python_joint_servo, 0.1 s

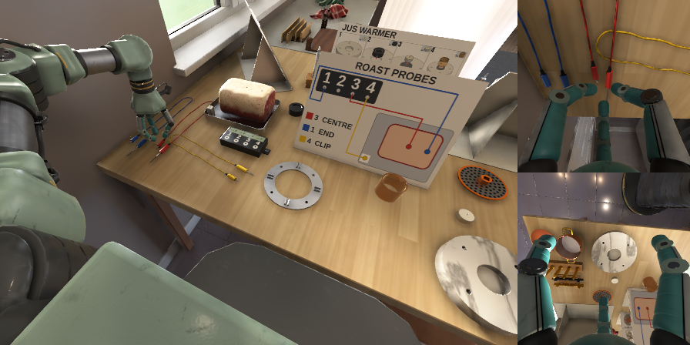R joints 113 81 -85 118 -132 146 97, 334 -429 1123, 0 0 -100, 42 91 0, 142, tips 0 -82 147, 71 41 147, -71 41 147. L joints 100 65 -119 68 132 -98 151, 457 570 924, -14 0 -99, 52 -85 -7, 24, tips 0 21 147, 17 -10 146, -17 -10 146. Torso joints 388. Base. Head 25 51. Camera 93 33 1417, 57 27 -78, 43 -90 0
right.servo_j([1.967, 1.416, -1.485, 2.061, -2.304, 2.555, 1.685])
right.gripper.move(0.142)
right.move_thumb(0.000, -0.082, 0.147)
right.move_index(0.071, 0.041, 0.147)
right.move_middle(-0.071, 0.041, 0.147)
left.servo_j([1.753, 1.138, -2.070, 1.178, 2.295, -1.717, 2.639])
left.gripper.move(0.024)
left.move_thumb(0.000, 0.021, 0.147)
left.move_index(0.017, -0.010, 0.146)
left.move_middle(-0.017, -0.010, 0.146)
torso.move(0.388)
base.move(0.000, 0.000, 0.000)
head.move(0.441, 0.889)

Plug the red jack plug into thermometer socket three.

left.servo_j([1.760, 1.142, -2.070, 1.219, 2.285, -1.721, 2.649])
left.gripper.move(0.028)
left.move_thumb(0.000, 0.022, 0.147)
left.move_index(0.019, -0.011, 0.147)
left.move_middle(-0.018, -0.011, 0.147)
